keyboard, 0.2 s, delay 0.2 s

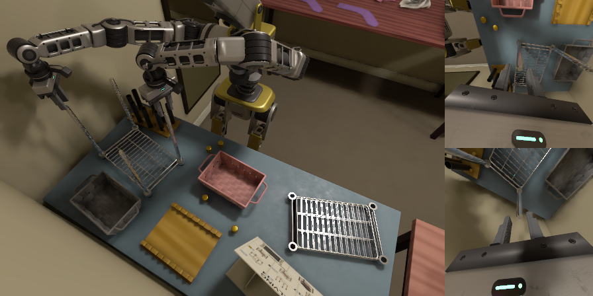R -584 627 638, 0 100 0, 22 0 -98, 32. L -211 625 596, 0 100 0, -70 0 -71, 32. Base. Camera 986, -2 82 57, 100 2 0

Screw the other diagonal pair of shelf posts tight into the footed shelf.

R> f4 q1 L> a1 f5 q1
